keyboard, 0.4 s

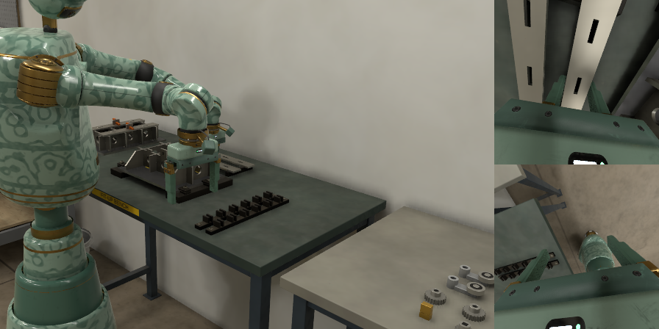R -111 461 1155, 0 100 0, -74 0 -67, 110. L -117 632 1883, 0 100 0, -68 1 -74, 41. Base. Camera 650, 1 32 95, 100 -3 0

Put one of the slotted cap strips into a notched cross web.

L> r5 x40
